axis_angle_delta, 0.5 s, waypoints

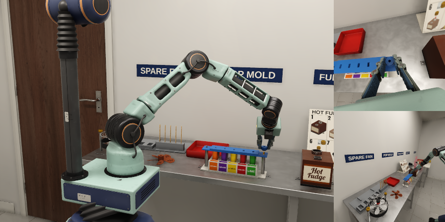R 561 -435 152, 66 11 -74, 17 -99 0, 27. Base. Camera -976 -534 615, 92 34 -20, 35 -94 0

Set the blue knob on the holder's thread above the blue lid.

position: 0.1 0.0 -1.0; gripper: 2.2
base: 0.0 0.0 0.0
